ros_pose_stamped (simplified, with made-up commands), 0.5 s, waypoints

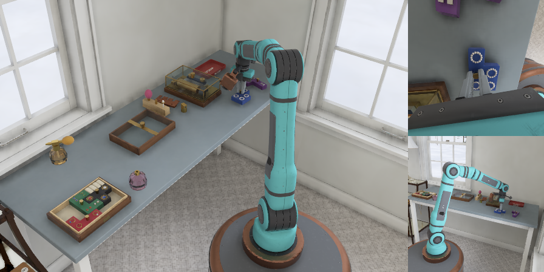R 700 -203 803, 0 0 -100, -81 -58 1, 13. Base. Camera -862 846 1956, 70 -38 -61, -46 -89 2
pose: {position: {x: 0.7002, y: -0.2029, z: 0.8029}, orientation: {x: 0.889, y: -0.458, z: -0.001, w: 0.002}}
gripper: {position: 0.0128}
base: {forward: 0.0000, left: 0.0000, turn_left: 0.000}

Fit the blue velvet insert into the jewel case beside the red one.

pose: {position: {x: 0.6777, y: -0.1511, z: 0.8923}, orientation: {x: 0.889, y: -0.459, z: -0.003, w: -0.001}}
gripper: {position: 0.0000}
base: {forward: 0.0000, left: -0.0001, turn_left: 0.000}
